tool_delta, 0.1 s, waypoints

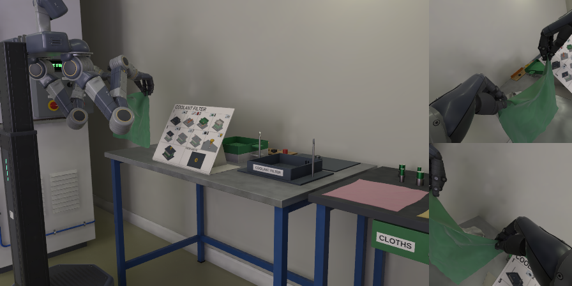R -345 87 1977, 16 90 40, 51 -42 75, 0, tips 15 44 125, 22 55 127, 6 52 126, -12 47 122, -28 49 109. L -499 87 2138, 46 88 -6, -86 43 -29, 0, tips 15 -40 125, 22 -51 126, 3 -48 126, -12 -47 122, -27 -49 109. Base. Camera 1270, 0 17 99, 100 1 0

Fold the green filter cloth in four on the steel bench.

R501499500t508548471i497471486m499485492r500500500l500500500 L500500500501499500500t507453470i496528486m503513492r500499500l499499500 B500500500
